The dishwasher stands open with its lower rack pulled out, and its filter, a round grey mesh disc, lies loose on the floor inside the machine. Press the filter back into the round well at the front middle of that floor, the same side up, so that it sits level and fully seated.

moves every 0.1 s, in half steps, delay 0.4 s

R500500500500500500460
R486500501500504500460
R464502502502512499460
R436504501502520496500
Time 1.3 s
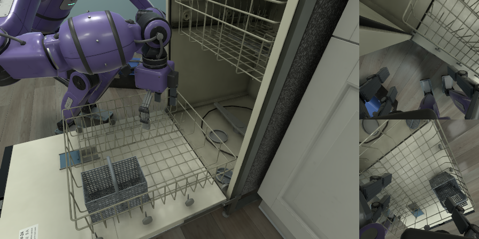C538 R485600378500600500467500406128e405549354 L465620489500600500467500406128e473580570

R414506499502528496460
R404508495503532498460
R400510493503532498460e391484501
R397512489503532498464e382514519
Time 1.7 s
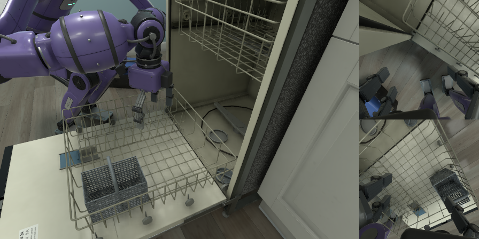C538 R479600378501600500461501408122e401548353 L465620489500600500467500406128e473580570

R394518485504532499500e376522531
R394520479504532499500e376518541
R395524476504532499500
R395528473503532500500
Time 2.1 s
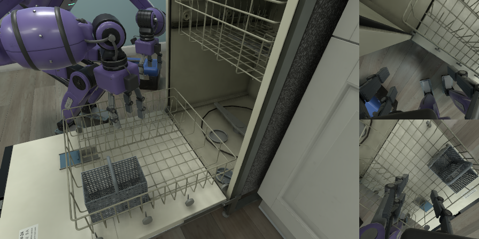C538 R458602377505600501441504420055e378542351 L465620489500600500467500406128e473580570

R397534469503530500500
R404544469503528500500
R410558470503526500500
R429564475502520499500
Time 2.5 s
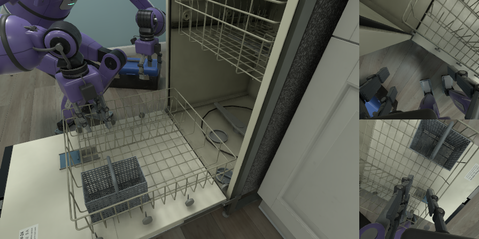C538 R435606373507600504423508436040e350546360 L465620489500600500467500406128e473580570

R456564485502512499500
R481562494
R497562500498502501500
R504556502498502501490
